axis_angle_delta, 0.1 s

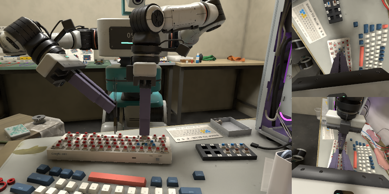R 577 -34 120, 10 76 -64, 99 -6 8, 14. L 587 52 61, 8 -1 -100, 100 -5 8, 3. Base. Camera 1025 47 270, -96 2 -27, 1 100 1

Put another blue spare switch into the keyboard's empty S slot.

right position: 0.0 0.0 0.0; gripper: 0.0
left position: 0.0 0.0 -0.4; rotation: 0.74 -0.33 -0.59 0.4; gripper: 0.0
base: 0.0 0.0 0.0
